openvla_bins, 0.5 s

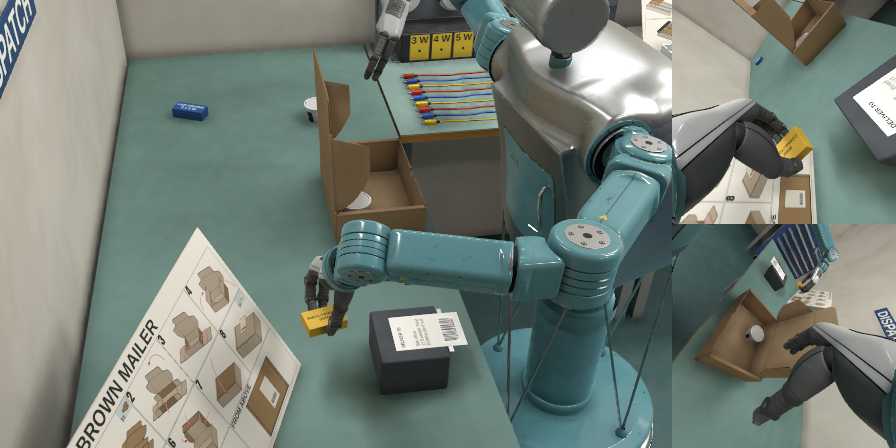R 87 -338 1710, -33 72 61, -18 59 -79, 96, tips 15 -12 123, 21 104 125, 4 106 126. L -16 139 1245, -15 83 54, 36 55 -75, 36, tips 15 -21 125, 21 -71 126, 4 -71 125. Base. Camera 1753, -1 -81 -59

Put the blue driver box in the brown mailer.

128 128 128 128 128 128 255 128 128 128 128 128 128 128 128 128 128 128 128 128 128 128 56 128 128 128 128 128 128 128 128 128 177 32 106
